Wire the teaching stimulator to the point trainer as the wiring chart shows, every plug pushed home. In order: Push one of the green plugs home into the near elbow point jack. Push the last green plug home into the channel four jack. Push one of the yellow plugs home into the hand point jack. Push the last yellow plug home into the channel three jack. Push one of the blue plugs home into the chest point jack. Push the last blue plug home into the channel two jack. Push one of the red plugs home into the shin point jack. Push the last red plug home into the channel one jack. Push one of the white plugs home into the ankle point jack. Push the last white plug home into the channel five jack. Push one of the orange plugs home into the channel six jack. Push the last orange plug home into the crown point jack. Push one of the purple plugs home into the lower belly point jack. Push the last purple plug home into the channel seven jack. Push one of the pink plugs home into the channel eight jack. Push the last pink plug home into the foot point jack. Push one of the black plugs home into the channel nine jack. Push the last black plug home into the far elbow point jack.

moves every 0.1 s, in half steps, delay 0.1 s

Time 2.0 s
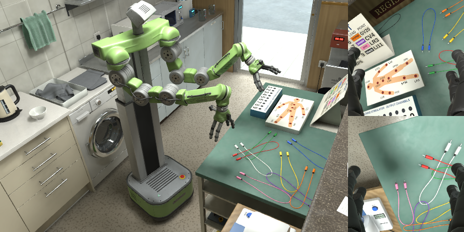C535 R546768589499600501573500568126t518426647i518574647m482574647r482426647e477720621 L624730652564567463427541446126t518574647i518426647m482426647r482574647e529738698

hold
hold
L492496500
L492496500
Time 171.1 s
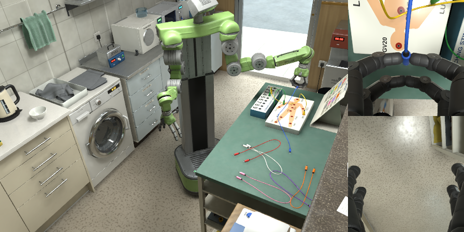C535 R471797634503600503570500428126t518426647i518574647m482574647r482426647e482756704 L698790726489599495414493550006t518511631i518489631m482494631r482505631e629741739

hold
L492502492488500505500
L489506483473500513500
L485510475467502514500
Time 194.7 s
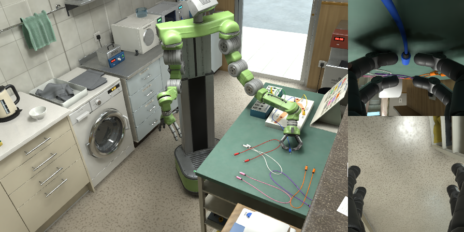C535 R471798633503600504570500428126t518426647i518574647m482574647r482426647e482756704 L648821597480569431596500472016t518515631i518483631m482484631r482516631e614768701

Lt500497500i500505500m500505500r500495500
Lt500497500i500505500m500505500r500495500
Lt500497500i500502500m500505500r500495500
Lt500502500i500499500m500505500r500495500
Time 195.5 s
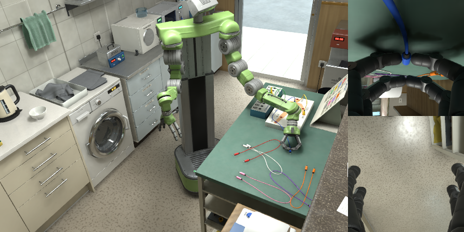C535 R471798633503600504570500428126t518426647i518574647m482574647r482426647e482756704 L648821597480569431596500472008t518512630i518488630m482493630r482507631e614768701

Lt500490494i500515491m500513491r500487491
L498494504i500516492m500513493
L498486504i500516491
L498474500t500492495i500514492m500510494r500489493
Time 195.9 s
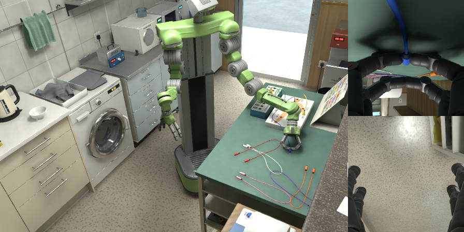C535 R471798633503600504570500428126t518426647i518574647m482574647r482426647e482756704 L648820597480570431596500472006t518511630i518489630m482495629r482506629e614768701

L498466500500498502500t500494497i500509495m500506497r500494496
L498468506504496508500t500495498i500507496m500504498r500495498
L498472510505492514500
L497476516507486518500r500495497
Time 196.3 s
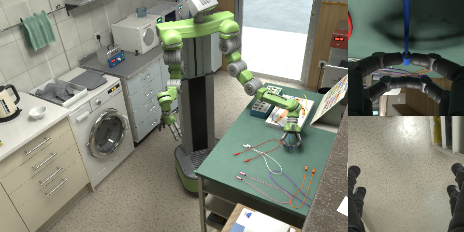C535 R471798633503600504570500428126t518426647i518574647m482574647r482426647e482756704 L648814597479570432597504474006t518511631i518489631m482494629r482506630e614767702

L495478520511484523500
L493480524513482527500t500495497i500509495m500506497r500494496
L491484528513482527500t500494496i500510494m500507496r500492495
L489486527513482525500t500493495i500512493m500508495r500491494
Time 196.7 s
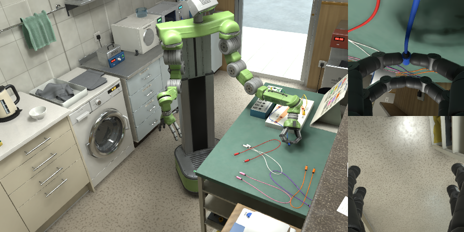C535 R471798633503600504570500428126t518426647i518574647m482574647r482426647e482756704 L646810602475571434597523489006t518511631i518489631m482494629r482506630e614767704

L489488527513482525500t500492495i500513492m500510494r500490493
L491488528513482525500t500491494i500515491m500511493r500488492
L491490528513482525500t500490494i500516491m500512493r500487492
L491494526515482525500
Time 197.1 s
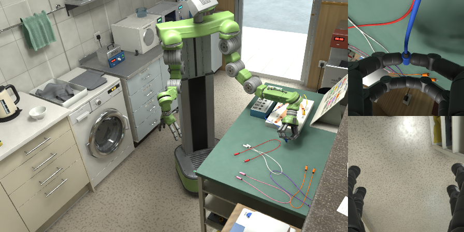C535 R471798633503600504570500428126t518426647i518574647m482574647r482426647e482756704 L644808609471573438590543508006t518511630i518489630m482495629r482506629e613767707

L493496522515482525500
L497498516515482523500i500516490
L500498510513484521500t500492495i500514492m500510494r500489494
L500498506507490512500t500495497i500509495m500506497r500494497
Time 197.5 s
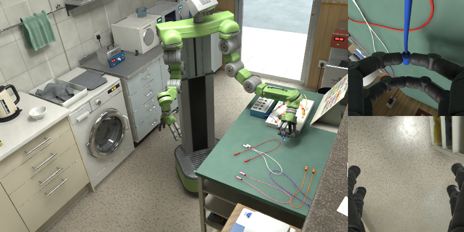C535 R471798633503600504570500428126t518426647i518574647m482574647r482426647e482756704 L643807612467574441580555523006t518511631i518489631m482495629r482505629e614765707

Li500508496m500504498r500495498
Lr500495497
L498498502
hold
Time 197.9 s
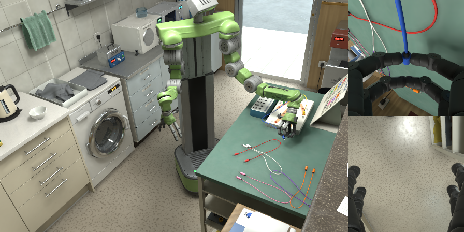C535 R471798633503600504570500428126t518426647i518574647m482574647r482426647e482756704 L643808612466574442578557527006t518511631i518489631m482494629r482506630e614765707

hold
R500496502 L498494502
R500486502e500486500 L500486502e502492496
R498474502e500474500 L500474502e502478496
R498462502e500464498 L500460502e502464496
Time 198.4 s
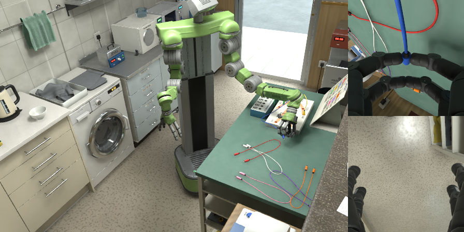C535 R471795633503600504570500428126t518426647i518574647m482574647r482426647e482753705 L643805612466574442578557527006t518511631i518489631m482494629r482506630e614763707

R498454502e500460496 L498452502e502458496
R500448502e500458496 L498448502e502454496
R500448502e500458496 L498450502e502454496
R498456502e500460498 L498456502e502456498
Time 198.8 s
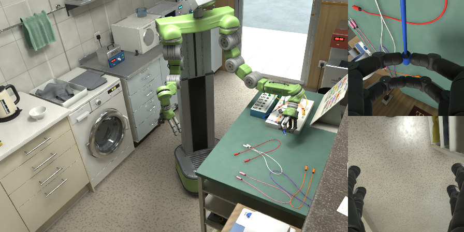C535 R471785633503600503570500428126t518426647i518574647m482574647r482426647e482743704 L643795612466574442578557527006t518511631i518489631m482494629r482506630e614753707

R498460502e500458498 L498458502e502456498
R500456502e500456498 L500454502e502456496
R500456502e500458498 L500456502e502456496
R498456502e500458498 L498456502e502456498
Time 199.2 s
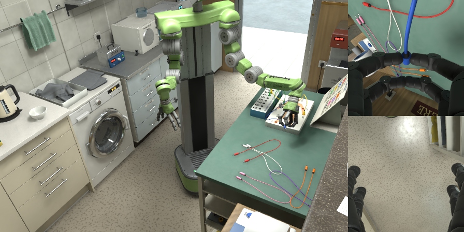C535 R471775633503600504570500428126t518426647i518574647m482574647r482426647e482734704 L643785612466574442578557527006t518511631i518489631m482494629r482506630e614744707

R498458502e500458498 L498456502e502456498
R498456502e500458498 L498454502e502456496
R500456502e500458498 L500454502e502456496
R500458502e500458498 L500458502e502456498
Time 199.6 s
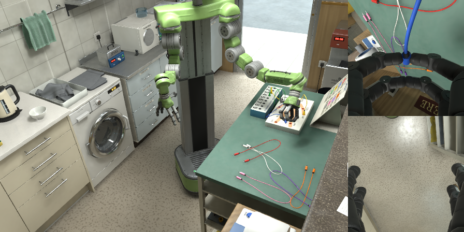C535 R471766633503600504570500428126t518426647i518574647m482574647r482426647e482724704 L643776612466574442578557527006t518511631i518489631m482494629r482506630e614734707

R498468502e500458500 L498466502e502458498
R498478502e500468502 L498478502e500470498
hold
hold
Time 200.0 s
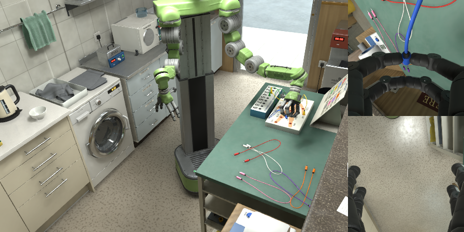C535 R471760633503600504570500428126t518426647i518574647m482574647r482426647e482718705 L643770612466574442578557527006t518511631i518489631m482494629r482506630e614728707

hold
hold
hold
B495499500
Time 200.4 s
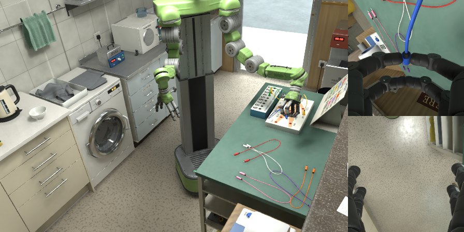C535 R471760633503600504570500428126t518426647i518574647m482574647r482426647e482718705 L643770612466574442578557527006t518511631i518489631m482494629r482506630e614728707

B482498500
L496494506500500500500 B468496500
B460495500
B464495500
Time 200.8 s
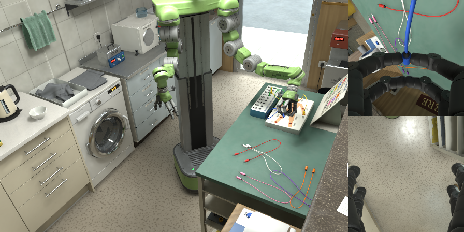C535 R467760643503600504570501428126t518426647i518574647m482574647r482426647e478718717 L639771623465574443577557527006t518511631i518489631m482494629r482506630e609729719

B477497499
hold
hold
L509520476504500502500
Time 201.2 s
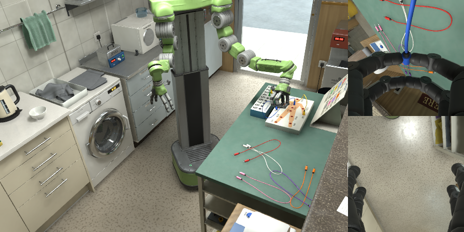C535 R463759652503600503569500428126t518426647i518574647m482574647r482426647e475718721 L635769630466574442578557527006t518511631i518489631m482494629r482506630e607728723

hold
hold
hold
hold
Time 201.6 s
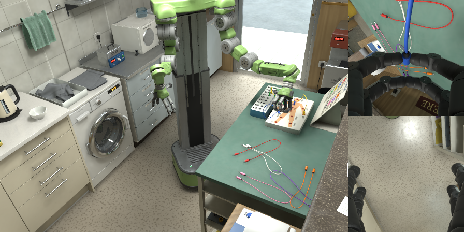C535 R464760649503600503569501428126t518426647i518574647m482574647r482426647e475718721 L636770628465574443577557527006t518511631i518489631m482494629r482506630e607728723

L498496504
hold
hold
L516494493506494508500
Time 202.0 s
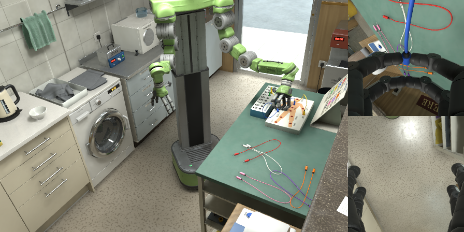C535 R464760650503600504569501428126t518426647i518574647m482574647r482426647e475718721 L636770629465574442577557527006t518511631i518489631m482494629r482506630e607728723

L530482498511486515500
L540480510513482519500i500509495m500506497
L541486524517480523500t500496498i500508495m500505497
R498498506 L544492538519478523500
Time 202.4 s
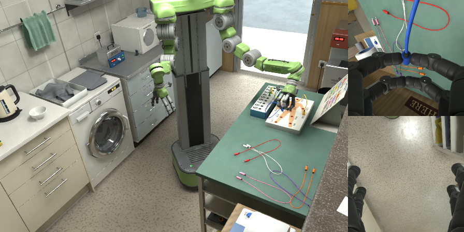C535 R464759650503600503569500428126t518426647i518574647m482574647r482426647e475718721 L645767631461575446562564545006t518511631i518489631m482494629r482506630e614721719

L546500550519478521500
L545504564519478523500
L544508576519478523500
L542512588521480521500t500495497i500509495m500506497r500494496
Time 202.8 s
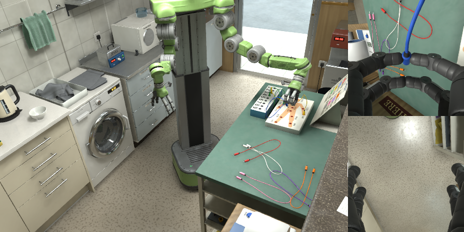C535 R464760650503600504569500428126t518426647i518574647m482574647r482426647e475718721 L656769646457575450541565564006t518511631i518489631m482494629r482506630e621717723

L537514598521480519500t500494496i500510494m500507496r500493495
L533516602519480519500t500493496i500512493m500509495r500491495
L529518600519482519500t500492495i500513492m500510494r500490493
L527520599519482517500t500491495i500515491m500511493r500488493
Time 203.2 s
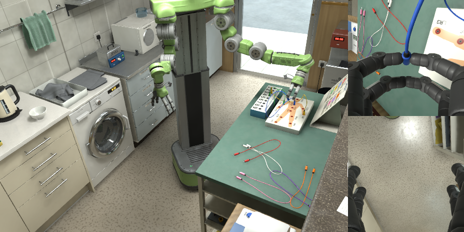C535 R464760650503600503569500428126t518426647i518574647m482574647r482426647e475718721 L663772665454576454523560576006t518511631i518489631m482495629r482506629e625716732

L523522601517484515500t500490494i500516490m500512492r500487492
L517522603517484515500
L515522603519484515500
L511524603519484515500
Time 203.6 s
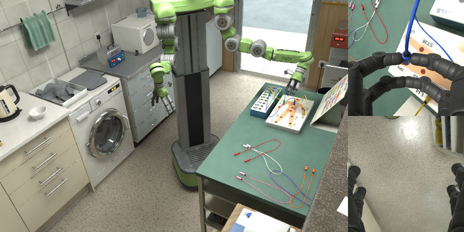C535 R464760650503600504569500428126t518426647i518574647m482574647r482426647e475718721 L668777687451576458506551586006t518511631i518489631m482494629r482505629e627716741

L509526603519484515500
L507526602519484515500e510506537
L505526602519484513500e508512538
L499528602519482513500e506510538
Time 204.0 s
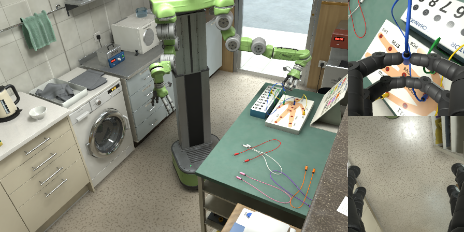C535 R464760650503600504569500428126t518426647i518574647m482574647r482426647e475718721 L670785713447576462487537592006t518511631i518489631m482494629r482505629e629717750

L495528602521482515500e508504536
L491532602523482515500e508504536
L487534599523480515500e506504534
L481534593525480515500e498514534
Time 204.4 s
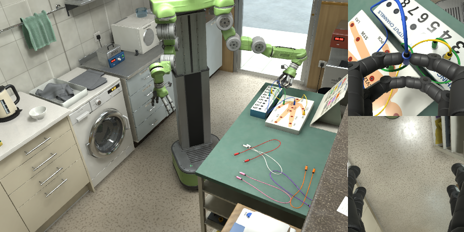C535 R464760650503600504569500428126t518426647i518574647m482574647r482426647e475718721 L669791733444576466471521593006t518511631i518489631m482494629r482505629e631718758

L478532583525480513500e493522528
L473534567523482513500e489520523
L471528551519486511500e489516515
L481516527512492505500
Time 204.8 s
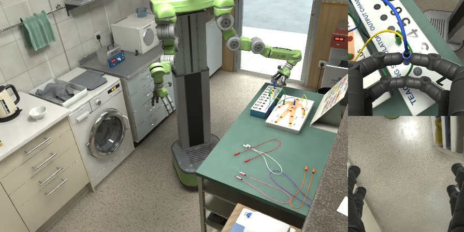C535 R464759650503600503569500428126t518426647i518574647m482574647r482426647e475719721 L664798748441575471457502590006t518511631i518489631m482494629r482505629e629722764

L494504510t500493496i500512493m500508496r500492495
Lt500496498i500508496m500505498r500495498
hold
L498498500t500495497r500495497
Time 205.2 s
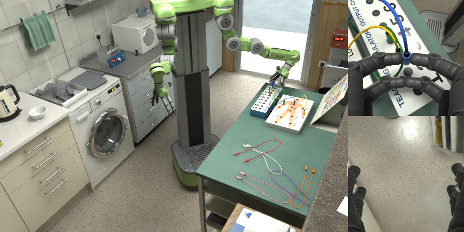C535 R464760650503600504569500428126t518426647i518574647m482574647r482426647e475719721 L663799749441576471456500590006t518511631i518489631m482494630r482506630e628723764

L498498500500500500500
L500504504t500496498i500506496m500504498r500496497
L503512510t500497498i500505497m500503498r500497498
L505520512m500502499r500498498
L505524510t500498499i500504498
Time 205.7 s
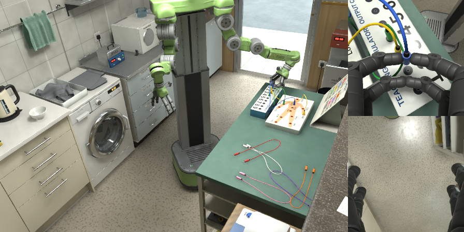C535 R464760650503600504569500428126t518426647i518574647m482574647r482426647e475719721 L664801750441575471456500590007t518511631i518489631m482494630r482506630e630724765

L502518506i500505497
L500508504t500496498m500503498r500496498
Lt500497498i500505498m500502499r500497499
Li500504498
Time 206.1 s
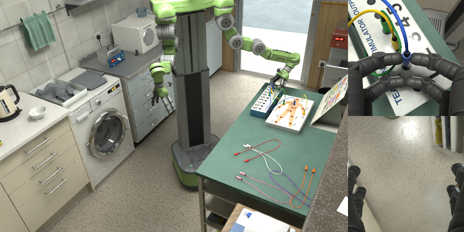C535 R464760650503600504569500428126t518426647i518574647m482574647r482426647e475719721 L665805751441575471456500590007t518512631i518489631m482494629r482507630e632725765

hold
hold
hold
L496496502
hold
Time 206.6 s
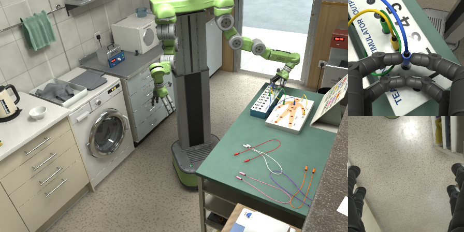C535 R464760650503600504569500428126t518426647i518574647m482574647r482426647e475719721 L665805751441576471456500590007t518512631i518489631m482494630r482507630e631725765

hold
hold
hold
L498502502
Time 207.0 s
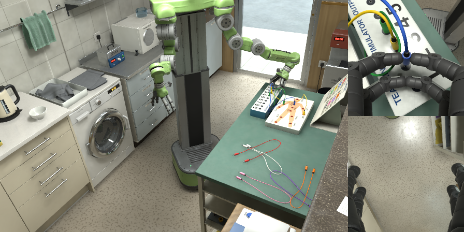C535 R464760650503600504569500428126t518426647i518574647m482574647r482426647e475719721 L664805751441576471456500590007t518512631i518489631m482494630r482507630e631725765

L498504502
L498506502
L500508502
L502506502502500492500
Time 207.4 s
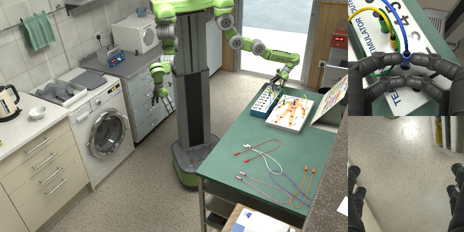C535 R464760650503600504569500428126t518426647i518574647m482574647r482426647e475719721 L665806751441576471456500590007t518511631i518489631m482494630r482507630e632726765

L502502504507500484500
L500498504509500482500
L502498502507500482500
L502498502505500488500t500497499i500505498m500503499
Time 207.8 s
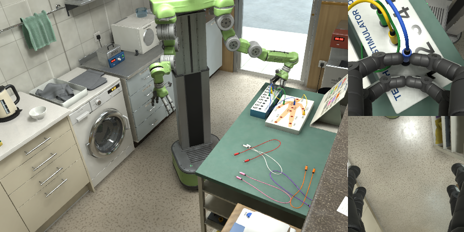C535 R464760650503600504569500428126t518426647i518574647m482574647r482426647e475719721 L666807752451584475456500590006t518511630i518489631m482494630r482507630e624730764

Li500504498m500502499
hold
hold
L500500502
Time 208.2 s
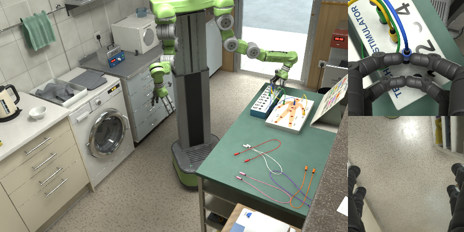C535 R464760650503600504569500428126t518426647i518574647m482574647r482426647e475719721 L666807752452585476456500590006t518511631i518489631m482494630r482507630e623730764

L502498502
hold
L500498502
hold
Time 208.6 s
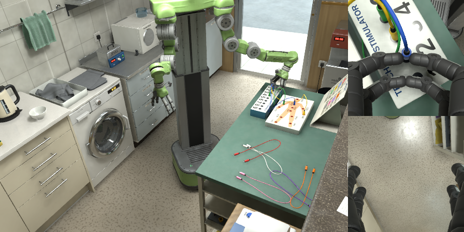C535 R464760650503600504569500428126t518426647i518574647m482574647r482426647e475719721 L667807752452585476456500590006t518511631i518489631m482494630r482507630e623730764

hold
L498502502502500496500i500506498m500504498r500496498
L498506502504500490500t500494497i500509496m500507496r500493496
L498506502505500488500t500492495i500513493m500510494r500489493
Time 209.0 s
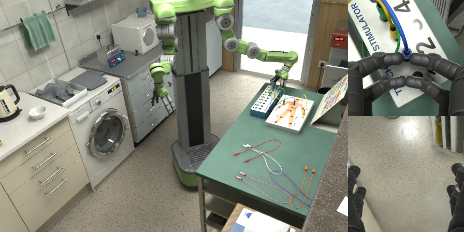C535 R464760650503600504569500428126t518426647i518574647m482574647r482426647e475719721 L667807752455586478456500590006t518511631i518489631m482494630r482506630e621731763

L498506502505500488500t500490494i500515491m500513492r500487491
L498508502506500490500t500488493i500518489m500515491r500485490
L498510502506500490500t500487491i500520487m500516489r500483488
Lt500485490i500522485m500518487r500481487
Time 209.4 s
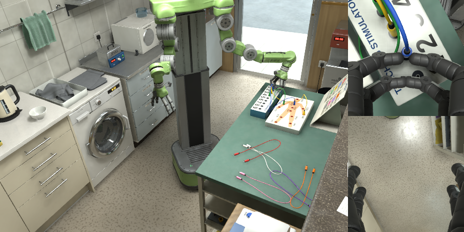C535 R463760650503600504569500428126t518426647i518574647m482574647r482426647e475719721 L667808753462591482456500590006t519511631i518489631m482495629r482506629e616734763

L498506502500500498500t500484489i500524484m500520486r500479485
hold
Li500524483
hold
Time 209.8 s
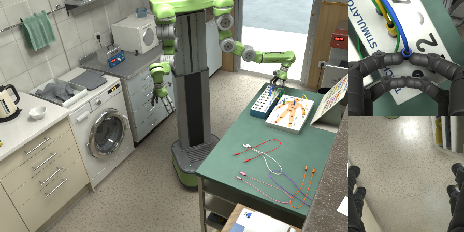C535 R463760650503600504569500428126t518426647i518574647m482574647r482426647e475719721 L667808753463591482456500590006t519511631i518489631m482495629r482505629e616734763

L498504502t500485490i500523485m500518487r500481487
L498500502t500492494i500513491m500508494r500491493
L496494500502500496500t500501499i500501498m500495500r500504500
L494484500507500486500t500506500i500495499m500489501r500510501
L492472500511500477500t500506500i500494500m500490502
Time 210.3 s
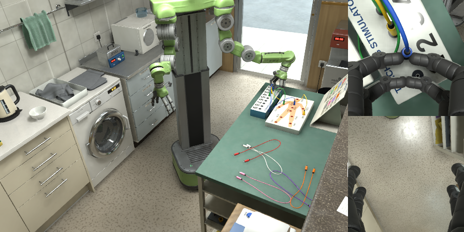C535 R464759650503600504569501428126t518426647i518574647m482574647r482426647e475719721 L667807753467593484456500590007t519512631i518489630m482491629r482509629e611736762

L488468497513500475500r500507501
Re500498500 L488474497509500480500t500501500i500498501e452518494
hold
hold
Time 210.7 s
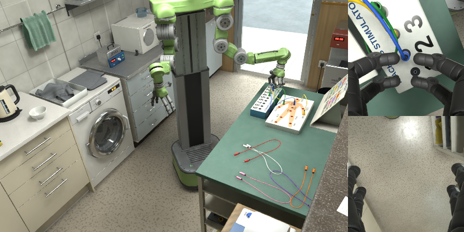C535 R463760650503600504569500428126t518426647i518574647m482574647r482426647e475718721 L666802752481598490456501590017t519516631i518484631m482485630r482515630e601739761

L504502502500500500500
L502500502t500494500i500505500m500505500r500495500
hold
Li500505500m500505500
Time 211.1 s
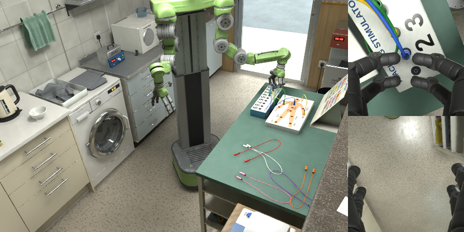C535 R464759650503600504569501428126t518426647i518574647m482574647r482426647e475719721 L667802752481598490456500590009t519512631i518487631m482488631r482512630e601739761

Lt500497498i500505497m500505498r500496498
Lt500500499i500502500m500501500r500499500
Lt500499498i500504498m500504498r500496498
L498506502t500497498i500507497m500507497r500493497
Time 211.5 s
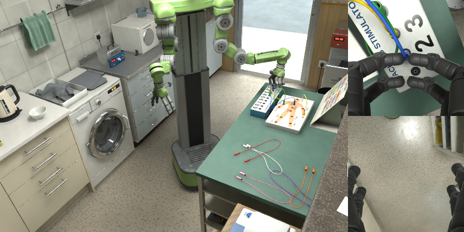C535 R463760650503600504569500428126t518426647i518574647m482574647r482426647e475719721 L666802752481598490456500590004t519510630i518490630m482491630r482509630e601739761

L498516502t500496498i500508496m500507496
L496526502t500497499i500506497m500504498r500496498
L494536502i500505498r500497499
L492536502m500502499r500498499
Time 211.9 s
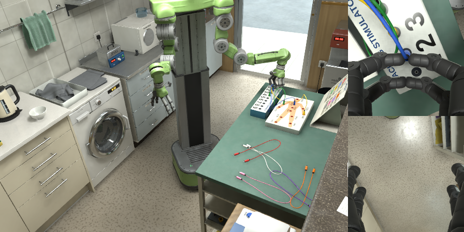C535 R463760650503600504569500428126t518426647i518574647m482574647r482426647e475719721 L667805752482598490456501590003t519510627i518490628m482494628r482506628e602740761

L490530501i500507500m500503499r500497499
Lt500495501i500510499m500506497r500494497
Lt500494500i500513497m500509495r500491495
Lt500493500
L492522500t500494500i500512497m500508495r500492495
L492510500t500499502i500505500m500501498r500499498
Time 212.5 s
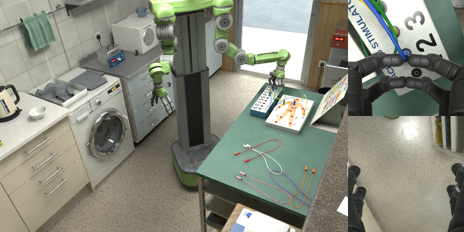C535 R463760650503600503569500428126t518426647i518574647m482574647r482426647e475719721 L667805752482598490456501590004t519509626i518490627m482494629r482506628e602740761

L492500500t500505503i500497503m500492501r500507501
L492490500t500508503i500493503m500489502r500511502
L492480502t500507503i500493503m500491502r500509502
L496472502t500509502i500489502m500490502r500510502
